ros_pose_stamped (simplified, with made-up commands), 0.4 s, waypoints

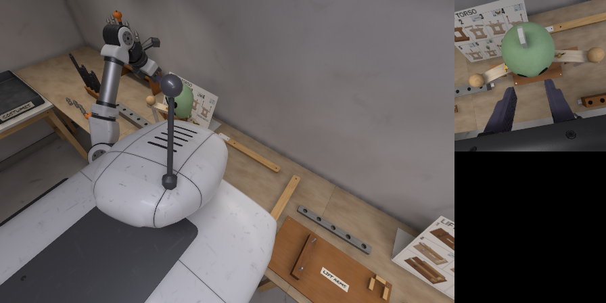R 491 450 556, 44 0 -90, 0 -100 0, 40. Base. Camera 54 -181 1050, 51 33 -79, 59 -81 5
pose: {position: {x: 0.4908, y: 0.4495, z: 0.5558}, orientation: {x: 0.974, y: -0.001, z: 0.225, w: 0.001}}
gripper: {position: 0.0398}
base: {forward: 0.0000, left: 0.0000, turn_left: 0.000}

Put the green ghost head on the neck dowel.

pose: {position: {x: 0.4885, y: 0.4496, z: 0.5556}, orientation: {x: 0.975, y: -0.001, z: 0.224, w: 0.002}}
base: {forward: 0.0001, left: 0.0000, turn_left: 0.000}
